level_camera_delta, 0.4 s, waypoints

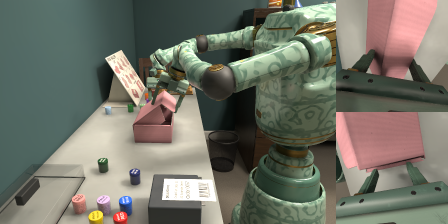R -45 346 1076, -2 93 -37, -100 0 6, 69. L -17 303 928, -36 93 1, 93 36 -4, 83. Base. Camera 1207, 0 33 94, 100 1 0

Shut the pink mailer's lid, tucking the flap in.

R499503500500500500501 L474524501499499485503 B500500500
